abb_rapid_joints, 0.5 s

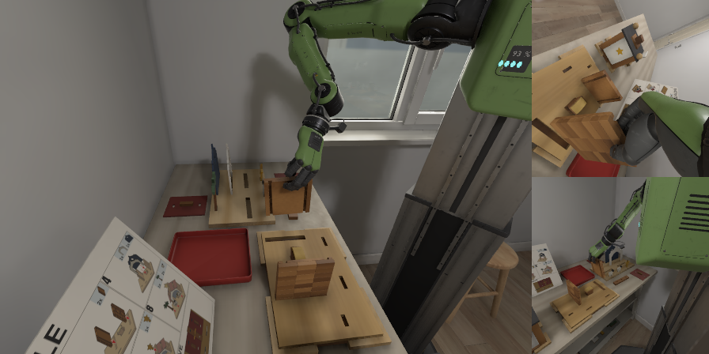R joints -50 93 140 -44 34, 342 -311 229, 29 -43 -85, 66 74 -15, 12, tips 15 31 125, 24 57 126, 7 58 125, -10 42 59. Torso joints 903. Base. Camera 749 8 536, -62 -61 -50, -72 69 4
MoveAbsJ [-50.5,92.9,139.7,-44.1,34.2], vmax, fine, tool0;
g_MoveTo 12.3;
Set_thumb [14.6,30.7,124.5];
Set_index [24.4,57.4,125.5];
Set_middle [6.5,58.5,125.2];
Set_ring [-9.9,41.6,59.0];
Set_torso [903.1];
Set_base [0.0,0.0,0.0];

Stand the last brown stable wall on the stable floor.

MoveAbsJ [-49.6,72.1,130.7,-28.7,13.3], vmax, fine, tool0;
g_MoveTo 0.0;
Set_thumb [15.9,38.2,122.9];
Set_index [22.6,53.4,124.6];
Set_middle [6.3,56.1,124.2];
Set_torso [904.2];
